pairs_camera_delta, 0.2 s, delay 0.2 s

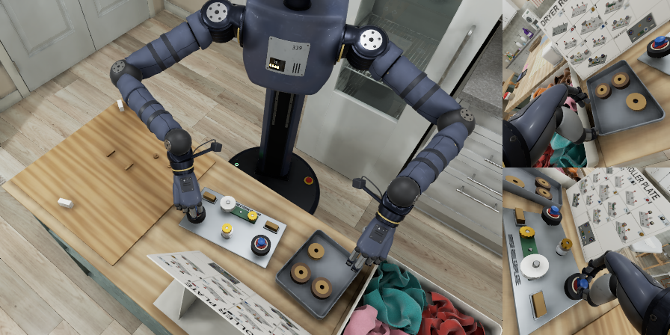R -166 124 1127, -5 58 81, 26 80 -55, 13, tips 16 30 124, 23 57 125, 6 58 125, -10 43 56, -22 42 51. L 288 234 1023, -5 58 82, 53 -68 51, 52, tips 15 -13 125, 24 -80 125, 6 -80 125, -10 -40 66, -21 -39 59. Base. Camera 1075, 5 -57 -82

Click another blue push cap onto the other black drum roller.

R: position x=-1 y=+4 z=+8 rotation rx=+0.2 ry=+0.0 rz=+0.1 grip=-12 thumb thumb_x=-1 thumb_y=+17 thumb_z=-5 index index_x=-1 index_y=-7 index_z=-3 middle middle_x=+0 middle_y=-10 middle_z=-4 ring ring_x=+0 ring_y=-1 ring_z=+0 little little_x=+1 little_y=+0 little_z=+0 | L: position x=+0 y=+1 z=+0 grip=-1 thumb thumb_x=+0 thumb_y=+0 thumb_z=+0 middle middle_x=+0 middle_y=+0 middle_z=+0 ring ring_x=+0 ring_y=-1 ring_z=+0 little little_x=+0 little_y=-1 little_z=-1 | base forward=+0 left=+0 turn_left=+0.0
